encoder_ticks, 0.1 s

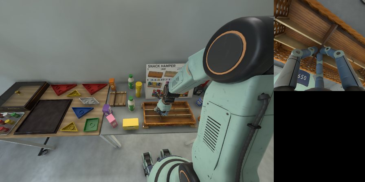R joints 5 18 132 7 23 84, 329 -23 850, -1 3 -100, -10 -99 -3, 6, tips 0 -14 146, 7 6 145, -9 6 145. Torso joints 248. Base. Camera 49 200 1490, 62 -9 -78, -14 -99 0
2104,2250,3545,2127,2306,3009,6,0,-14,146,7,6,145,-9,6,145,248,0,0,2048

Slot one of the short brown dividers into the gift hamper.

2105,2232,3544,2123,2324,3013,10,0,-14,147,10,7,146,-10,6,146,248,0,0,2048
